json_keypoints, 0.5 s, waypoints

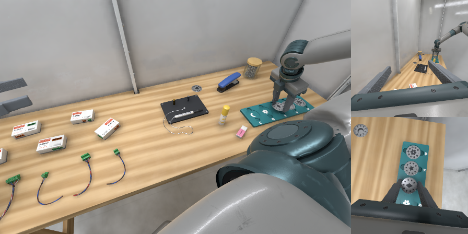R 201 -738 33, -13 -31 -94, -93 38 0, 53. L 620 44 258, 1 -99 -11, -99 -2 16, 128. Base. Camera 113 -52 527, 50 -43 -75, -65 -76 0
{"right": {"points": [216.4, -700.0, 146.2, 234.9, -751.5, 33.3, 166.9, -723.8, 33.3]}, "left": {"points": [619.5, 163.6, 271.2, 547.4, 42.5, 270.2, 693.5, 46.1, 246.7]}, "base": [0.0, 0.0, 0.000]}

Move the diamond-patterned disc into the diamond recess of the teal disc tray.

{"right": {"points": [216.7, -700.0, 134.1, 224.2, -747.1, 21.2, 178.4, -728.4, 21.2]}, "left": {"points": [619.4, 163.7, 271.1, 547.3, 42.5, 270.1, 693.4, 46.2, 246.7]}}
